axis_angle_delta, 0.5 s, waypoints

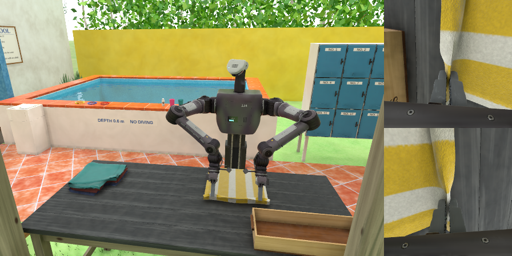R 493 -127 49, 46 0 -89, 89 0 46, 4. L 492 137 48, 45 0 -89, -89 0 -45, 4. Base. Camera 1751 -37 898, -93 -15 -34, -16 99 -1

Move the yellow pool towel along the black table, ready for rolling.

right position: -1.3 0.1 -1.2; rotation: 0.02 -1.00 0.00 11.9; gripper: 0.4
left position: -1.4 0.0 -1.1; rotation: -0.01 -1.00 0.00 12.2; gripper: 0.4
base: 0.0 0.0 0.0
